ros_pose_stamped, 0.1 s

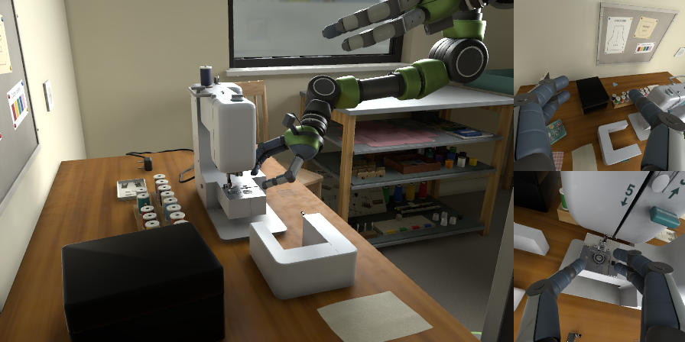R 566 -126 116, 81 11 -58, 35 -88 31, 40, tips 0 -29 145, 12 28 147, -12 28 146. L 520 190 420, 93 -13 -34, -14 -99 0, 86, tips 0 52 146, 12 -51 146, -12 -51 146. Base. Camera 721 726 433, -16 -93 -34, -99 17 0
right_pose: {position: {x: 0.5662, y: -0.1263, z: 0.1156}, orientation: {x: 0.857, y: 0.233, z: 0.456, w: 0.057}}
right_gripper: {position: 0.0402}
right_thumb: {thumb_x: 0.0000, thumb_y: -0.0291, thumb_z: 0.1454}
right_index: {index_x: 0.0115, index_y: 0.0277, index_z: 0.1466}
right_middle: {middle_x: -0.0115, middle_y: 0.0285, middle_z: 0.1463}
left_pose: {position: {x: 0.5199, y: 0.1903, z: 0.4205}, orientation: {x: 0.817, y: -0.057, z: 0.573, w: 0.039}}
left_gripper: {position: 0.0861}
left_thumb: {thumb_x: 0.0000, thumb_y: 0.0520, thumb_z: 0.1456}
left_index: {index_x: 0.0115, index_y: -0.0512, index_z: 0.1465}
left_middle: {middle_x: -0.0115, middle_y: -0.0512, middle_z: 0.1465}
base: {forward: 0.0000, left: 0.0000, turn_left: 0.000}

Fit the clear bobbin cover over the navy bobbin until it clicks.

right_pose: {position: {x: 0.5663, y: -0.1263, z: 0.1156}, orientation: {x: 0.857, y: 0.233, z: 0.456, w: 0.057}}
right_gripper: {position: 0.0871}
right_thumb: {thumb_x: 0.0000, thumb_y: -0.0571, thumb_z: 0.1490}
right_index: {index_x: 0.0115, index_y: 0.0572, index_z: 0.1497}
right_middle: {middle_x: -0.0115, middle_y: 0.0549, middle_z: 0.1500}
left_pose: {position: {x: 0.5200, y: 0.1904, z: 0.4204}, orientation: {x: 0.817, y: -0.057, z: 0.573, w: 0.039}}
left_gripper: {position: 0.0859}
left_thumb: {thumb_x: 0.0000, thumb_y: 0.0517, thumb_z: 0.1453}
left_index: {index_x: 0.0115, index_y: -0.0512, index_z: 0.1461}
left_middle: {middle_x: -0.0115, middle_y: -0.0512, middle_z: 0.1461}
base: {forward: 0.0000, left: -0.0002, turn_left: 0.000}
